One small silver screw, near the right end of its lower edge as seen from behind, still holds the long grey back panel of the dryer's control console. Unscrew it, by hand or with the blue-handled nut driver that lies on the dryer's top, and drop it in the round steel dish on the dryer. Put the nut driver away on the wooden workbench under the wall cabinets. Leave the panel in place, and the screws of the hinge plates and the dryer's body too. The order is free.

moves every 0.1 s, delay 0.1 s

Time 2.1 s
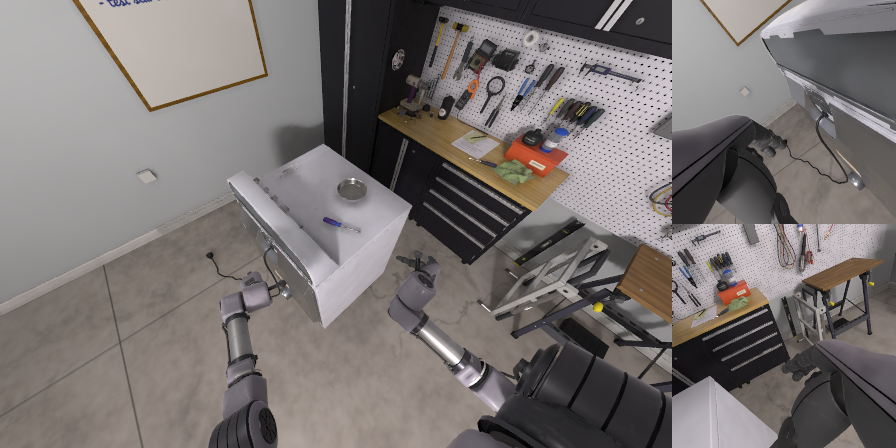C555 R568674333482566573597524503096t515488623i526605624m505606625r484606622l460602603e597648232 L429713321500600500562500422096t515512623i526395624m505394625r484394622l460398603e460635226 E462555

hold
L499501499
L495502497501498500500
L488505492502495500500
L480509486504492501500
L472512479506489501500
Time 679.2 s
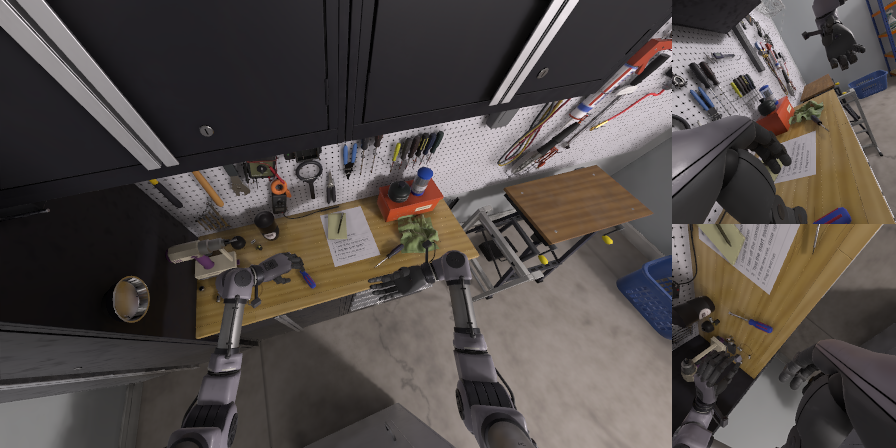C560 R533672297405477477476597503072t505504623i524590625m505591625r485591622l463589609e578649224 L462697309534594510426533441047t515484624i523422626m505422626r486422622l465422610e435653213 E500560

done
